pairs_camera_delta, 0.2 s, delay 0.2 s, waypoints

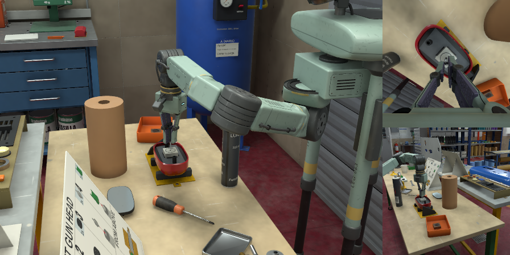R -63 30 1379, -1 92 40, -86 -21 47, 7. Base. Camera 690, 1 -92 -39

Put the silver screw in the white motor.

position x=+0 y=+3 z=+0 rotation rx=+1.5 ry=-1.2 rz=+2.8 grip=-1 | base forward=+0 left=+0 turn_left=+0.0
